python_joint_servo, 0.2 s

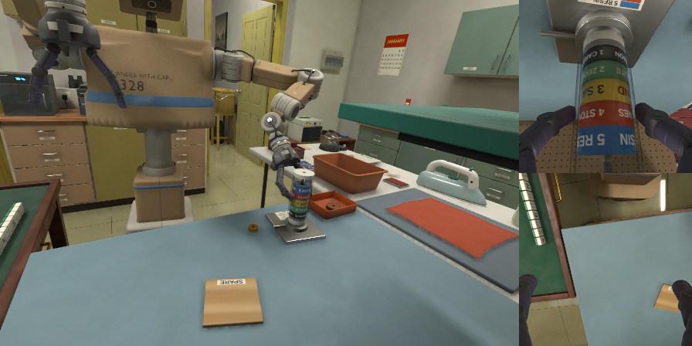R joints 134 -3 -125 68 -75 54 64, 436 -122 353, 0 0 -100, 0 100 0, 126, tips 0 -74 146, 0 74 147. L joints 80 66 -105 120 -38 -54 45, 459 393 118, 69 15 -71, -22 98 0, 52, tips 0 35 145, 0 -34 146. Torso joints 558. Base. Camera 1049 39 425, -88 33 -35, 32 94 8
right.servo_j([2.344, -0.046, -2.189, 1.187, -1.306, 0.936, 1.112])
right.gripper.move(0.126)
right.move_thumb(0.000, -0.074, 0.146)
right.move_index(0.000, 0.074, 0.147)
left.servo_j([1.393, 1.153, -1.839, 2.097, -0.667, -0.947, 0.783])
left.gripper.move(0.052)
left.move_thumb(0.000, 0.035, 0.145)
left.move_index(0.000, -0.034, 0.146)
torso.move(0.558)
base.move(0.000, 0.000, 0.000)

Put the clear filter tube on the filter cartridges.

left.servo_j([1.367, 1.151, -1.851, 2.080, -0.600, -0.952, 0.733])
left.gripper.move(0.038)
left.move_thumb(0.000, 0.012, 0.139)
left.move_index(0.000, -0.001, 0.136)
